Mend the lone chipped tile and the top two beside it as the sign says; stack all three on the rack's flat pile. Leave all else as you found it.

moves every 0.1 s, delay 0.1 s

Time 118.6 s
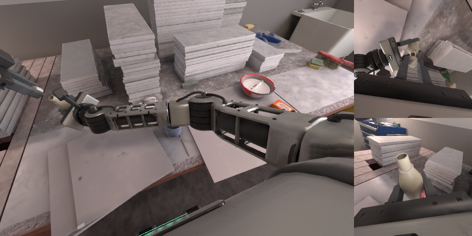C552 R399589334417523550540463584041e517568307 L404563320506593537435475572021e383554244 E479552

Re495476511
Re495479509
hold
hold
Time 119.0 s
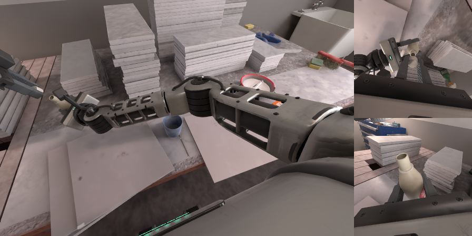C552 R399589334417524550540463584041e515559312 L404563320506593537435475572021e383554244 E479552

hold
hold
hold
R500500500
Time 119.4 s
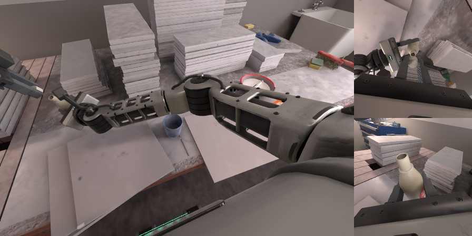C552 R399589334417524550540463584041e515558312 L404563320506593537435475572021e383554244 E479552

hold
hold
hold
hold
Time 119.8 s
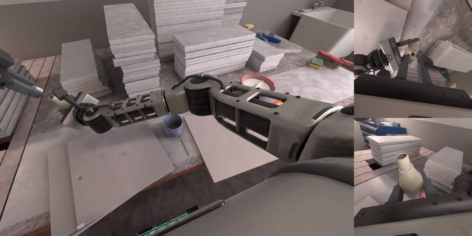C552 R399589334417524550540463584041e515558312 L404563320506593537435475572021e383554244 E479552

hold
L500510504
L501520508
L502522509
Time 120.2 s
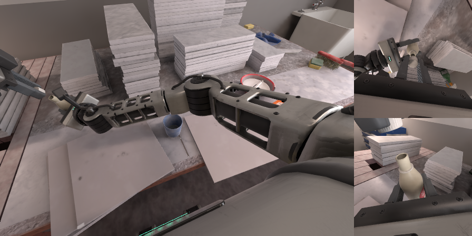C552 R399589334417524550540463584041e515558312 L404566322506593537435476572021e383554244 E479552

L501517507
L501513505
L501510504
L500505502
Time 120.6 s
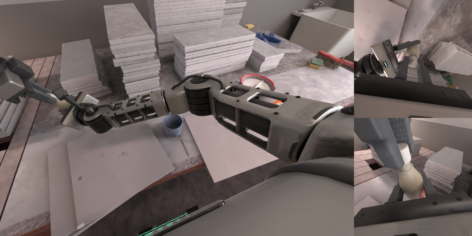C552 R399589334417524550540463584041e515558312 L404573324506593537435476572021e384558244 E479552

L500502500501503501500
L500501500501519508500
L500501500502536515500
L500500500503545518500
